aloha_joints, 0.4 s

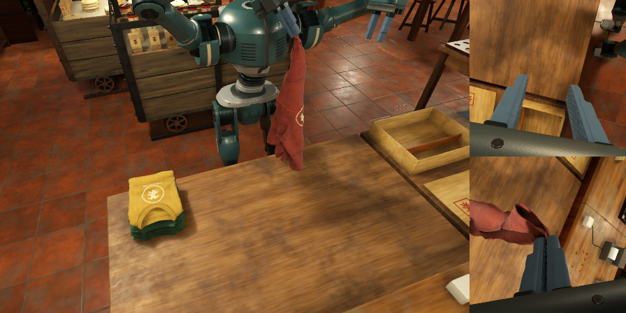R joints 141 35 -98 93 -52 73 -74, 437 -54 1404, 35 47 -81, 58 57 59, 2. L joints 140 69 -98 108 -56 102 -44, 359 286 1314, 17 -26 -95, -98 -1 -18, 43. Torso joints 482. Base. Camera 1132 -439 1691, -70 22 -68, 31 95 -2
[2.442, 1.212, -1.714, 1.892, -0.969, 1.780, -0.762, 0.39, 2.457, 0.616, -1.707, 1.617, -0.911, 1.278, -1.298, 0.02, 0.482, 0.000, 0.000, 0.000]

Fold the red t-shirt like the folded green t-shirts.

[2.442, 1.213, -1.714, 1.892, -0.969, 1.781, -0.762, 0.39, 2.476, 0.597, -1.689, 1.625, -0.965, 1.329, -1.484, 0.00, 0.482, 0.000, 0.000, 0.000]
